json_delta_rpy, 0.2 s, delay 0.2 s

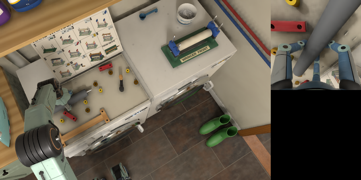R 547 -89 22, 1 0 -100, 100 -2 1, 43, tips 0 -33 146, 22 16 144, -22 17 144. Base. Camera 124 -278 1125, 25 -15 -96, -51 -86 0

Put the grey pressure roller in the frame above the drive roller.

{"arm": {"position": {"x": -2.6, "y": -7.3, "z": 27.3}, "grip": 0.12, "thumb": {"thumb_x": 0.0, "thumb_y": -0.9, "thumb_z": 1.0}, "index": {"index_x": 2.0, "index_y": 1.3, "index_z": 3.9}, "middle": {"middle_x": -1.9, "middle_y": 0.9, "middle_z": 3.9}}}
